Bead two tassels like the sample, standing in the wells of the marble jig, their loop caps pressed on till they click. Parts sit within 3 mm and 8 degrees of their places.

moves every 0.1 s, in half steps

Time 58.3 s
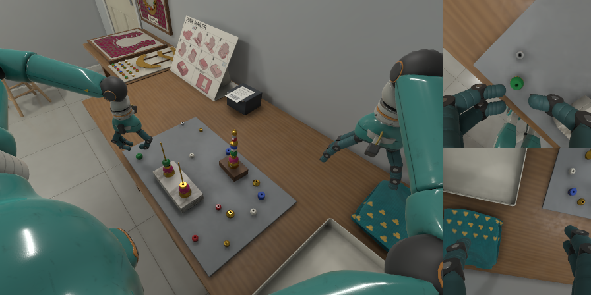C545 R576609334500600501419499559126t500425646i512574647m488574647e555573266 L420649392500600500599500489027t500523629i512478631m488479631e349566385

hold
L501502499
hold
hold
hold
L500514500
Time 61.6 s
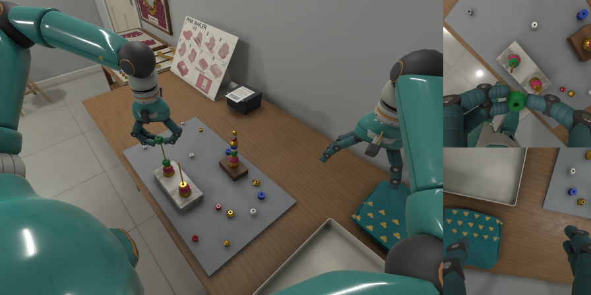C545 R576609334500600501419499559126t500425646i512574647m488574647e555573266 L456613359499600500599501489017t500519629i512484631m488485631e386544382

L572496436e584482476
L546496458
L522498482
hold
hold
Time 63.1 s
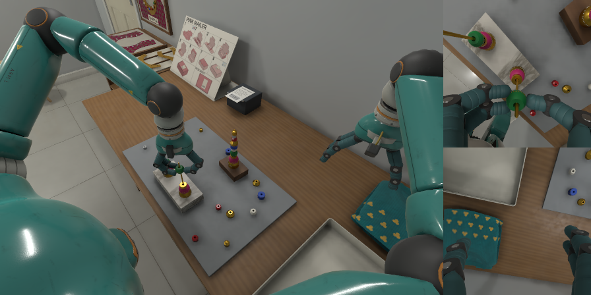C545 R576609334500600501419499559126t500425646i512574647m488574647e555573266 L467631349500600500599500490017t500519629i512484631m488485631e405548381

L500550500t500498499i500502499m500502499
L499524501t500499500i500501500m500501500
Lt500501500i500499500m500499500
Lt500502500i500498500m500498500
Lt500504500i500496500m500496500
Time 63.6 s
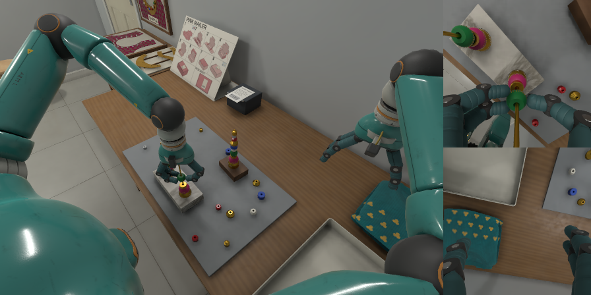C545 R576609334500600501419499559126t500425646i512574647m488574647e555573266 L467638349500600500599500490020t500520629i512483631m488484631e407550382

Lt500504500i500496500m500496500
Lt500502500i500496500m500495500
Lm500497500
hold
L500490500
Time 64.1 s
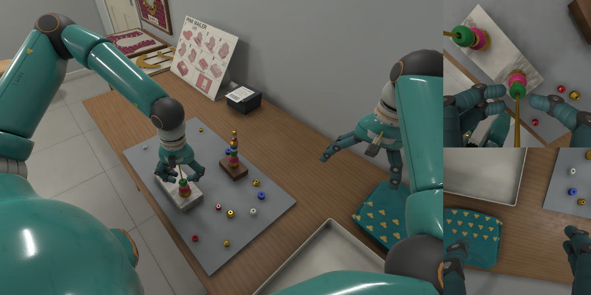C545 R576609334500600501419499559126t500425646i512574647m488574647e555573266 L467638349500600500599500490028t500523629i512479631m488479631e407550382

L500474500
L501448499
L500416500
L501398501t500497499i500501499m500501499e471458482
L503402500t500495499i500503499m500503499
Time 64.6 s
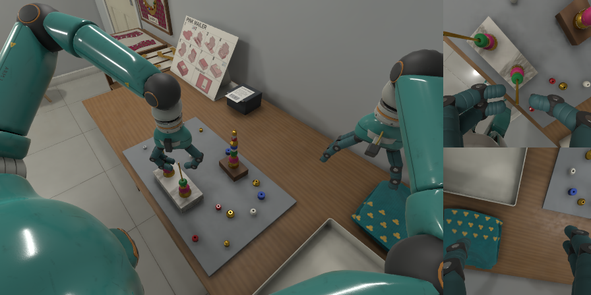C545 R576609334500600501419499559126t500425646i512574647m488574647e555573266 L467621349500600500599500489027t500523629i512479631m488479631e402544379

L521436495t500498500i500501500m500501500
L552488485t500498499i500502499m500502499
L578532479
L594558477
L598570476t500502502i500499501m500499501e601536470
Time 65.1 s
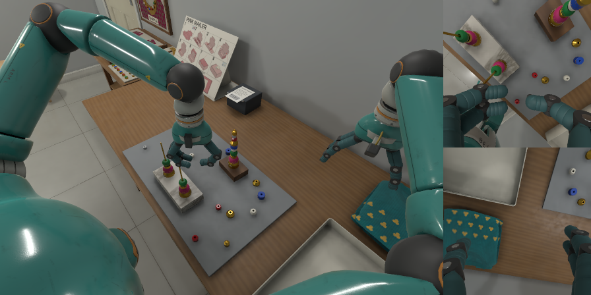C545 R576609334500600501419499559126t500425646i512574647m488574647e555573266 L482619345499600500599501489021t500519628i512481629m488481629e416545374

L596574474t500500501i500501501m500501501
L595576476t500499500i500502500m500502500
L595578476t500500501i500500501m500500501
L592578476i500500501
L588574478503500497500m500499500
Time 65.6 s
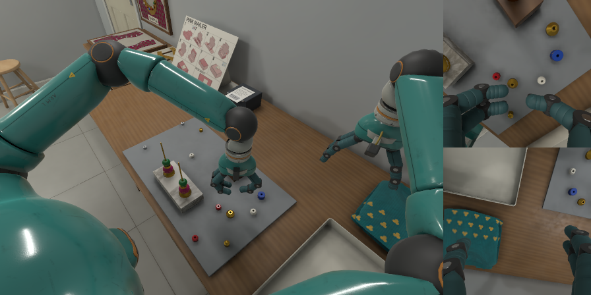C545 R576609334500600501419499559126t500425646i512574647m488574647e555573266 L508639338499600499599501489021t500520630i512481631m488481631e441560364

L574560481
L552542488
L529524494i500500499
hold
hold
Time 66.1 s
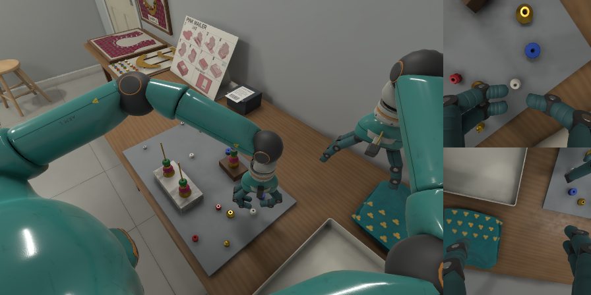C545 R576609334500600501419499559126t500425646i512574647m488574647e555573266 L520649335500600500599500490022t500520630i512481631m488481630e451571356

Lt500500499
hold
L500508500
L499522501
L497540500
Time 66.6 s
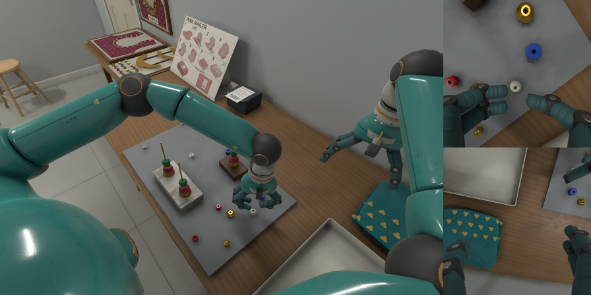C545 R576609334500600501419499559126t500425646i512574647m488574647e555573266 L520652336500600500599500490022t500520629i512481630m488481630e451572356

L497552500
L497552500t500495500i500505500m500505500
L500538500
L500518500
L500506500t500497500i500505500m500505500
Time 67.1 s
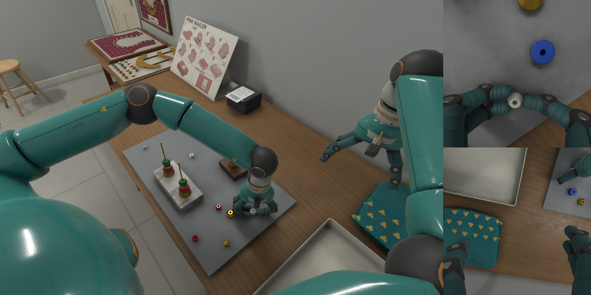C545 R576609334500600501419499559126t500425646i512574647m488574647e555573266 L519661335500600500599500490013t500515629i512485630m488485630e452578356

Li500505500
Lt500502500m500504500
Lt500501500i500499500m500499500
Lt500498499i500500499m500501499
hold
Lt500497499i500501500
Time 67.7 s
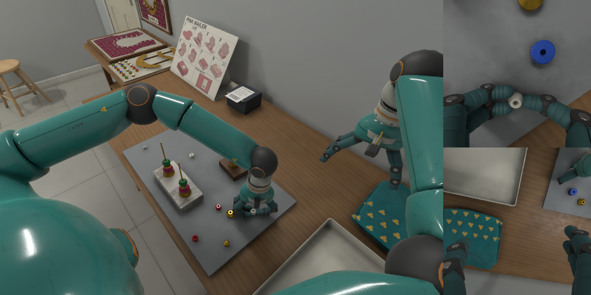C545 R576609334500600501419499559126t500425646i512574647m488574647e555573266 L519662335500600500599500490010t500515629i512488630m488488630e452578356

Li500502500
L499496501m500502500
L499482501
L487458505
L465432509e467438527
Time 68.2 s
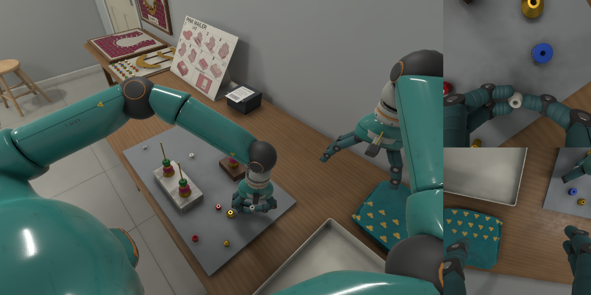C545 R576609334500600501419499559126t500425646i512574647m488574647e555573266 L518658336500600500599500490009t500514629i512488630m488488630e451575357

L441414517e449420538
L422410523e430416547
L409414525499500501500e416422551
L405410527
L401414526499500501500
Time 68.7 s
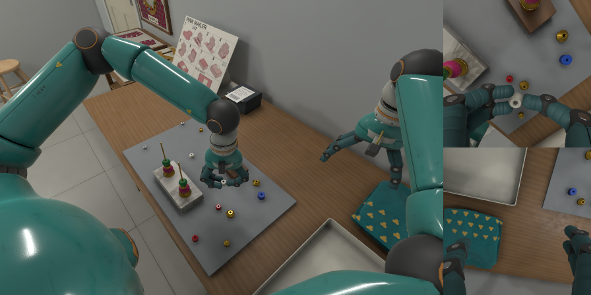C545 R576609334500600501419499559126t500425646i512574647m488574647e555573266 L495632342501600500599499490009t500514629i512488630m488488630e431553369

L398418526
L399422527
L402428527
L418444522e410470515
L440468518
